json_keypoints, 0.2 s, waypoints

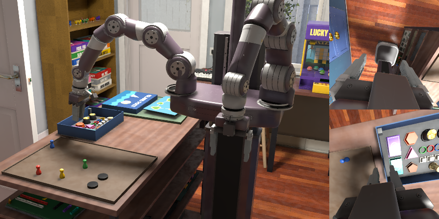R 114 -669 108, -1 -15 -99, -100 -2 1, 31. L 400 104 213, 0 0 -100, 0 -100 0, 94. Base. Camera 1451 322 738, -87 -36 -34, -39 92 2
{"right": {"points": [115.1, -651.0, 227.0, 139.3, -668.1, 108.0, 88.7, -669.2, 108.6]}, "left": {"points": [400.1, 104.2, 333.4, 400.0, 47.4, 213.4, 399.9, 161.4, 213.5]}, "base": [0.0, 0.0, 0.000]}

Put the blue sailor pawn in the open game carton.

{"right": {"points": [170.1, -667.7, 224.7, 195.4, -682.4, 105.6, 144.8, -683.7, 105.7]}, "left": {"points": [400.1, 104.3, 333.4, 400.0, 47.3, 213.4, 400.0, 161.3, 213.4]}, "base": [0.1, -0.1, 0.000]}
